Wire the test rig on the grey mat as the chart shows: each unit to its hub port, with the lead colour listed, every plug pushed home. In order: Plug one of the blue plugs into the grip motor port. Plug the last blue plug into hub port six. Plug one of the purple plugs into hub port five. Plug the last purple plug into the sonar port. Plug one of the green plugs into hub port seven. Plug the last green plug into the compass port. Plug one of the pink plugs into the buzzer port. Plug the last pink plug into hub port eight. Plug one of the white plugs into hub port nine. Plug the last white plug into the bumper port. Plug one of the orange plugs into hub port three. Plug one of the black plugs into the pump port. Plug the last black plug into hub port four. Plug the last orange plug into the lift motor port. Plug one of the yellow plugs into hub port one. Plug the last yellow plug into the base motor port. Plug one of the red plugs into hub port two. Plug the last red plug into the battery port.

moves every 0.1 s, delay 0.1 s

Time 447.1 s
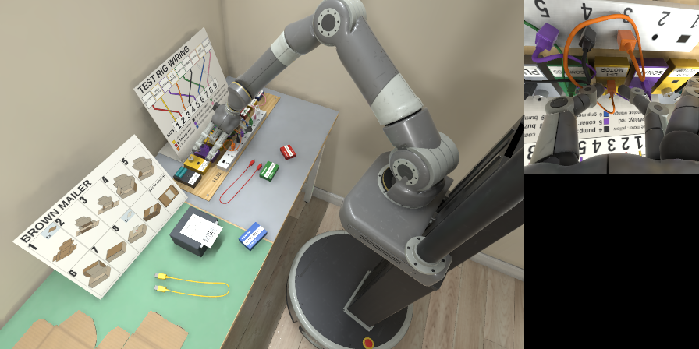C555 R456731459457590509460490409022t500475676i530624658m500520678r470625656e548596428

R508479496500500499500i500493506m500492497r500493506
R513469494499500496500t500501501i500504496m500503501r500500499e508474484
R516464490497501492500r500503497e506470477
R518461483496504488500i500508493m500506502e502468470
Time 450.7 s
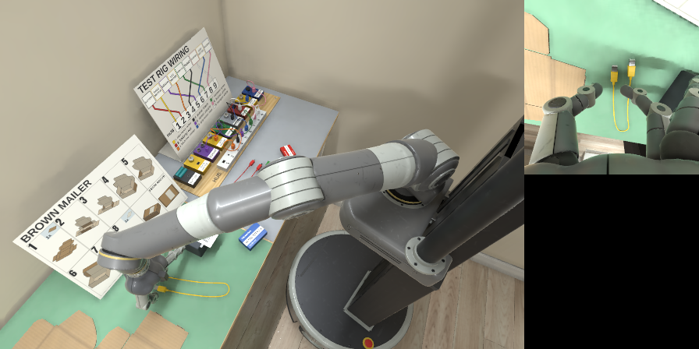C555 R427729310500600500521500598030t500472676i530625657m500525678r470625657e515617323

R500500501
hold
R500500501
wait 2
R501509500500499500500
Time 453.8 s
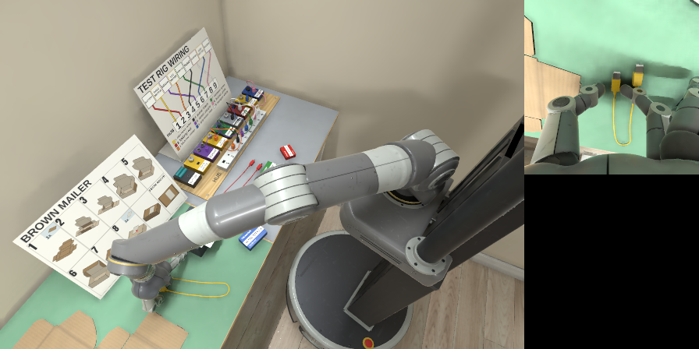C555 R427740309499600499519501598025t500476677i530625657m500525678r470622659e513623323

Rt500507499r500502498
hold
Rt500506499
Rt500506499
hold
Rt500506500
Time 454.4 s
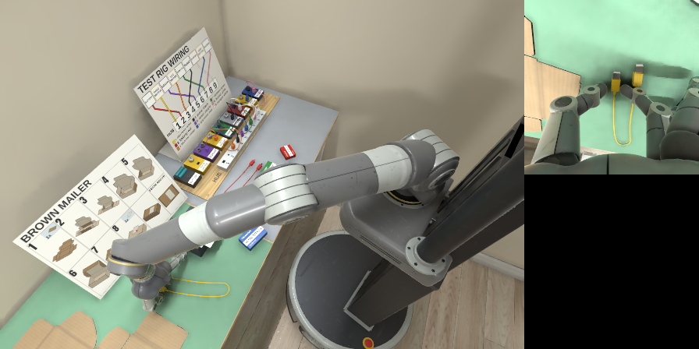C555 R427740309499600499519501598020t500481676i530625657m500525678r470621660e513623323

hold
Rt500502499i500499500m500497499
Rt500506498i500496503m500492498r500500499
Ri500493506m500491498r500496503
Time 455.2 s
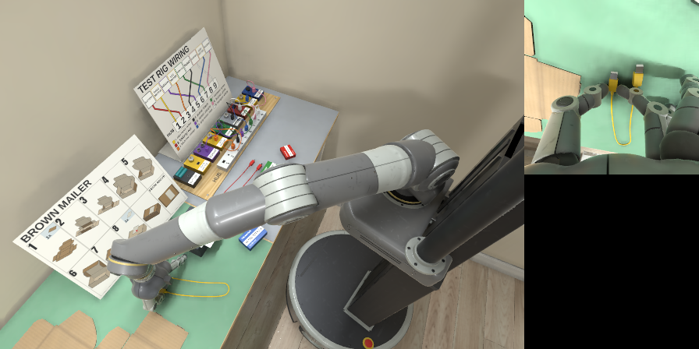C555 R427740309499600498519502598011t500484676i530613666m500518677r470610669e513622323

R501502503502500499500i500492505m500496499
R501500503i500492505
R501492502i500493504r500497502
R502478501i500494503r500495503
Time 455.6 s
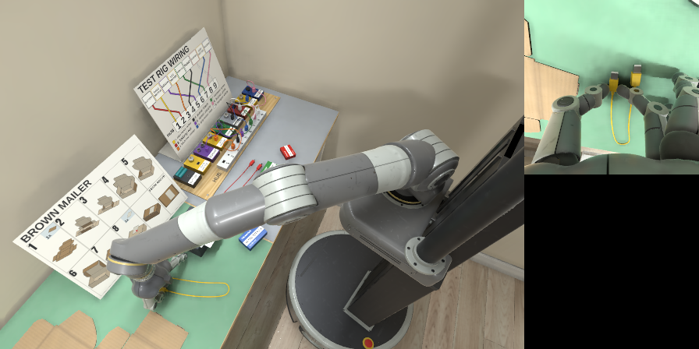C555 R428739310500600500519500598011t500485675i530604672m500519677r470611668e513622323

R503463499
R504453500501500500500
R504449501501500499500m500494498r500496502
R505448501
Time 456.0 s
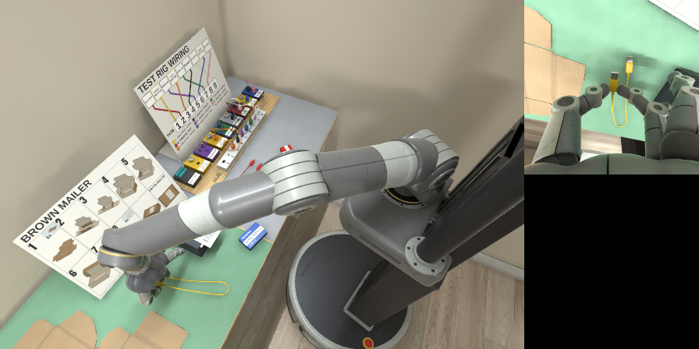C555 R429720310500600500519500598011t500485675i530600673m500519677r470605671e518609323

R505448501501500499500r500496502
R505448501r500496502
R504450501
R503452501501499499500
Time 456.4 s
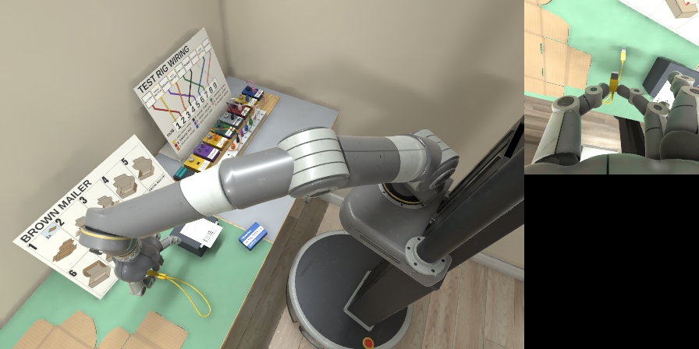C555 R431697310500600501519499598011t500485675i530600673m500519677r470601674e524597324

R503453501
R503454500500499499500
R502455500500499499500
R502457501500498499500
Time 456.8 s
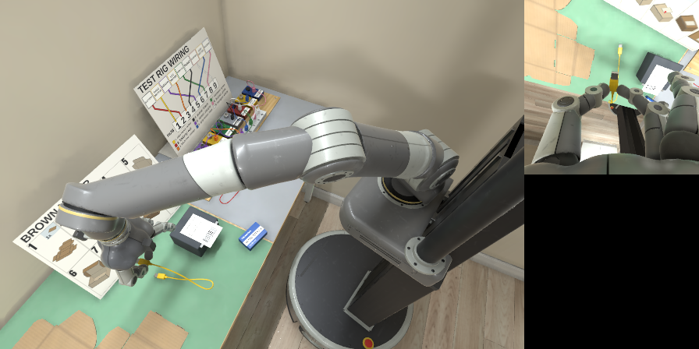C555 R432677311500600501517499599011t500485675i530600673m500519677r470600674e528590326

R502457501
R503457500500499499500
R503457500500498500500
R504460501500496500500
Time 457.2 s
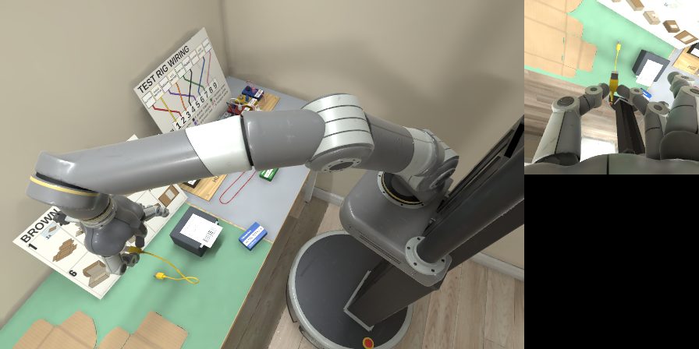C555 R433658311500600501514499599011t500485675i530600673m500519677r470600674e530586328

R505462501500495499500
R506464501500495499500
R507466501500494499500
R509467500500493499500
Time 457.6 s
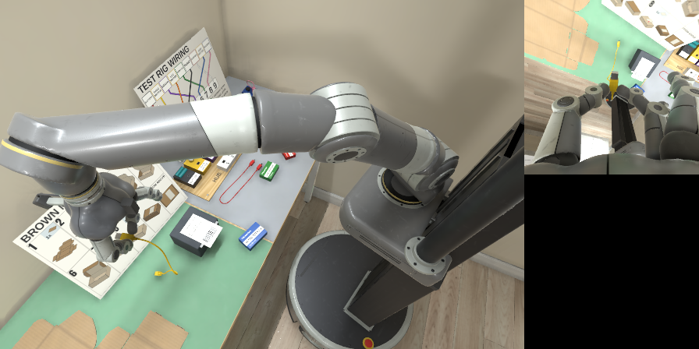C555 R436641311501600501506499600011t500485675i530600673m500519677r470600674e532583331

R509468500500493499500
R509469501500492500500
R511469503500491500500
R516467506500489499500
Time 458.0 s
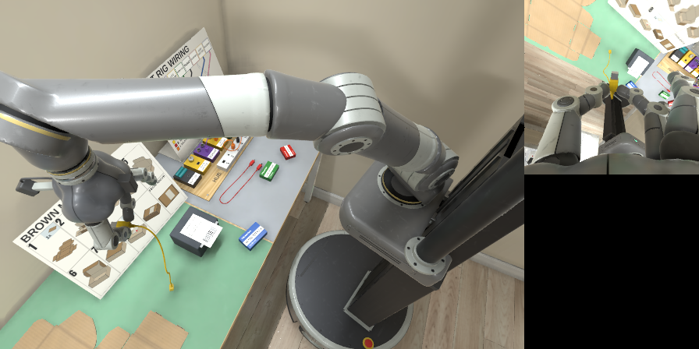C555 R440627312500600501494499600011t500485675i530600673m500519677r470600674e534580333

R522470511500485499500
R528474517500480499500
R534478522500477499500
R538483526500476499500
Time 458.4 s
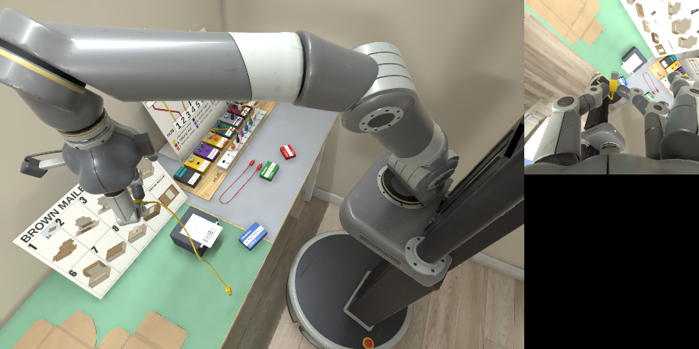C555 R452615319500600501465499594011t500485675i530600673m500519677r470600674e546568338

R540486528500475499500
R540487529501474499500
R539489530501474499500
R539492532500473499500
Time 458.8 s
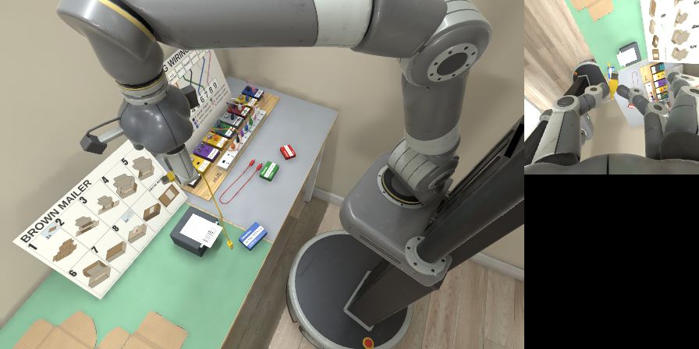C555 R469610331500600501431499573011t500485675i530600673m500519677r470600674e565556348

R538496536500472499500
R537501538500471498500
R536504539501470498500
R535505539501470499500
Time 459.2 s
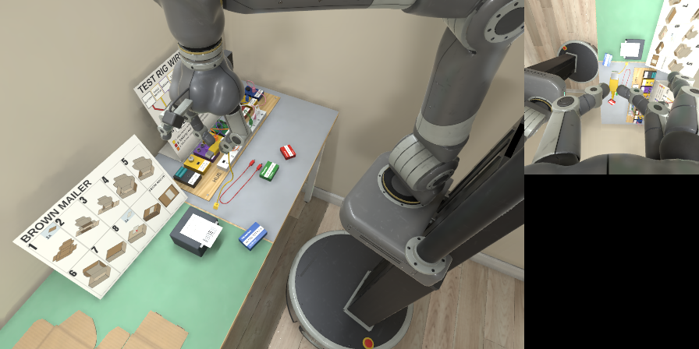C555 R486610348500600501406500535011t500485675i530600673m500519677r470600674e583550358

R536505540500470499500
R536505541500471499500
R536506540501471499500
R535506539501470499500e533501517
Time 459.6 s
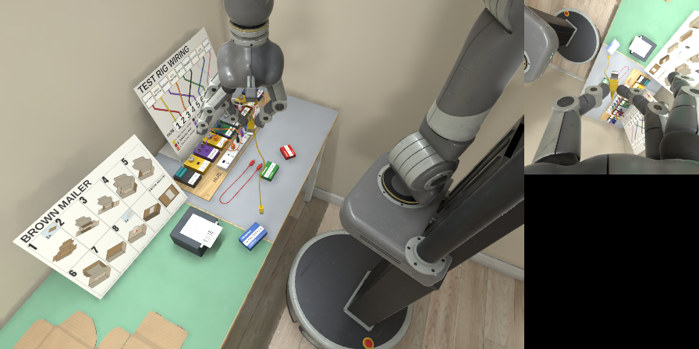C555 R501612366500600501401500490011t500485675i530600673m500519677r470600674e600549366

R535506539500471498500
R534506539500472498500
R526504530501479499500
R512501513501490499500
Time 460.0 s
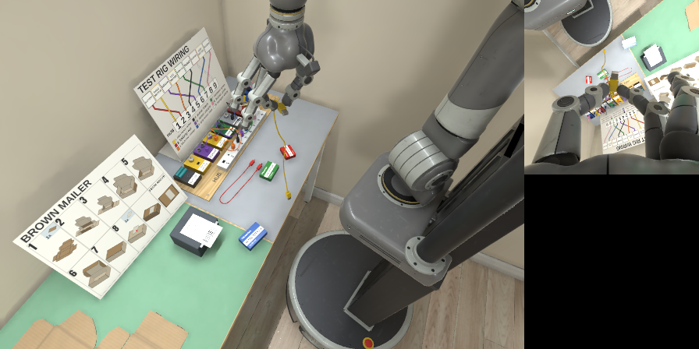C555 R516615382500600501413500451011t500485675i530600673m500519677r470600674e614550372

hold
hold
hold
hold
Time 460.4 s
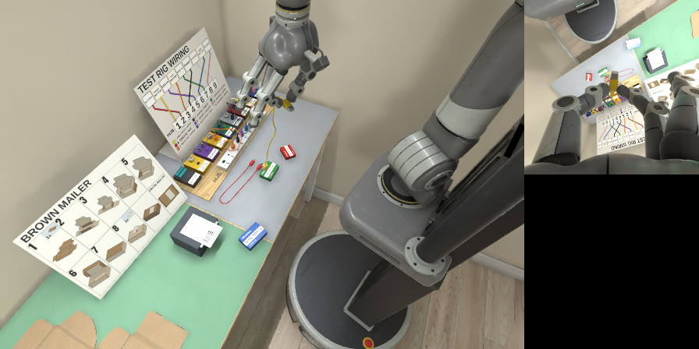C555 R516615383501600502414502449011t500485675i530600673m500519677r470600674e614550372

hold
R500500499
hold
R501499500
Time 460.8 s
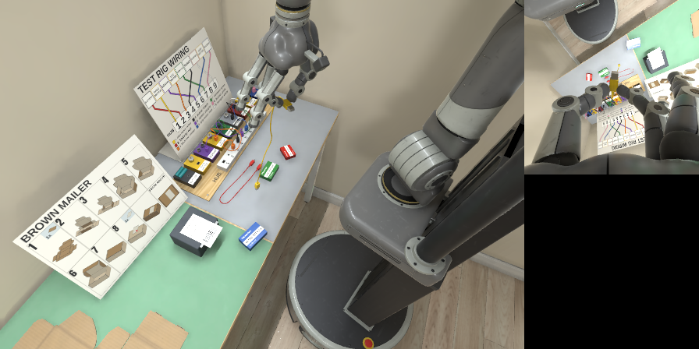C555 R516615383501600502414502449011t500485675i530600673m500519677r470600674e614550372

hold
hold
hold
R506501506500496500500
